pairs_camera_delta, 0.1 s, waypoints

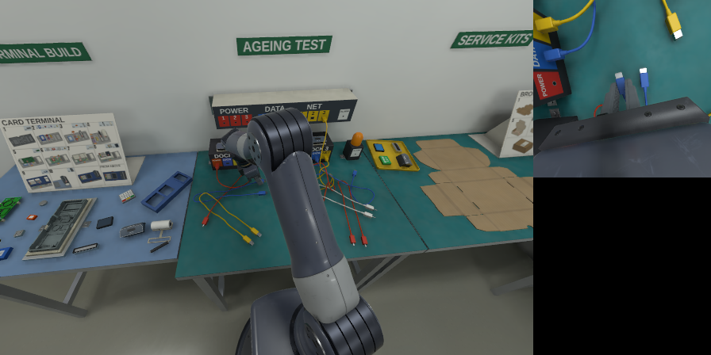R -30 12 827, 34 58 74, 24 71 -66, 13. Base. Head -6 47. Camera 654, 0 -68 -73

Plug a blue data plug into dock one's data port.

position x=-26 y=-10 z=-12 rotation rx=-0.1 ry=-11.2 rz=-12.1 grip=-13 | base forward=+0 left=+0 turn_left=+0.0 | head pan=+0.5 tilt=-0.5
